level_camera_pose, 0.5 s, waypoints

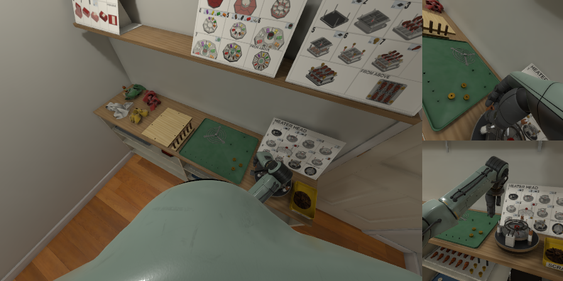R 269 769 338, 0 100 1, 10 -1 100, 6, tips 20 41 148, 31 65 150, 8 66 149, -13 52 68. Base. Camera 1807, 0 83 56, 100 0 0
R567692335500600501510499600006t500500500i500500500m500500500r500500500 B500500500

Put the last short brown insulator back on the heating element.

R577693330500600500507500600000t501510497i499495498m499494498
